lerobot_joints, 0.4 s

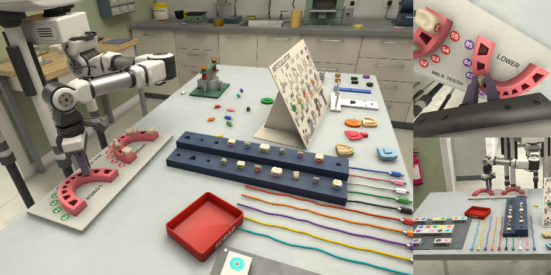R joints 13 92 86 112 -93 -94 31, 407 -429 56, 1 1 -100, 41 -91 0, 16. Torso joints 620. Base. Camera 854 -1025 531, -12 85 -52, 99 12 -5
{"j1.pos": 13.1, "j2.pos": 91.8, "j3.pos": 85.5, "j4.pos": 111.8, "j5.pos": -93.0, "j6.pos": -94.1, "j7.pos": 31.0, "grip.pos": 14, "t1.pos": 620.1, "forward.pos": 0.0, "left.pos": 0.0, "turn_left.pos": 0.0}

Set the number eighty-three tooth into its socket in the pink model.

{"j1.pos": 13.1, "j2.pos": 91.5, "j3.pos": 85.7, "j4.pos": 111.9, "j5.pos": -92.6, "j6.pos": -94.0, "j7.pos": 31.0, "grip.pos": 0, "t1.pos": 619.8, "forward.pos": 0.1, "left.pos": 0.0, "turn_left.pos": 0.0}
